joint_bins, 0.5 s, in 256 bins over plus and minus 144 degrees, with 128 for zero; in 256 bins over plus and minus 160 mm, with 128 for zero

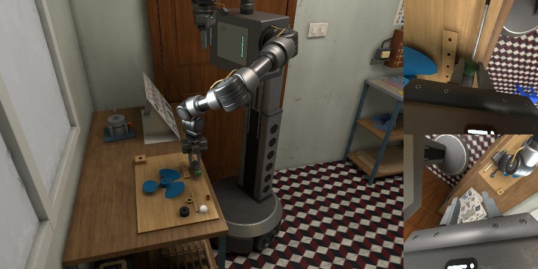R joints 152 -3 -102 110 -46 52 -87, 312 46 532, 0 0 -100, 82 58 0, 48. L joints 78 19 -116 95 -61 -14 -127, 460 155 41, -1 0 -100, -93 38 1, 26. Torso joints 850. Base. Camera 1038 1063 842, -48 -71 -52, -82 57 -2

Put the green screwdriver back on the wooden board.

128 128 128 128 128 128 128 110 127 128 128 127 129 128 127 38 128 128 128 128
